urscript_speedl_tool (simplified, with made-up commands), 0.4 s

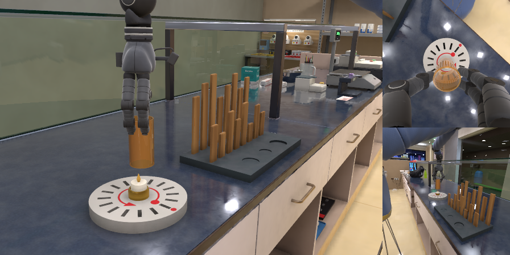R -111 211 764, 0 100 -3, -3 -3 -100, 49, tips 0 -37 176, 15 35 178, -15 34 178. Base. Camera 423, 0 28 96, 100 -2 0

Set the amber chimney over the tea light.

speedl(in_tool([-0.015, 0.012, 0.033, 0.00, 0.00, 0.00]), a=5)
rq_move(198)
set_thumb([0.000, 0.000, 0.000])
set_index([0.000, 0.000, 0.000])
set_middle([0.000, 0.000, 0.000])
set_base([0.000, 0.000, 0.000])
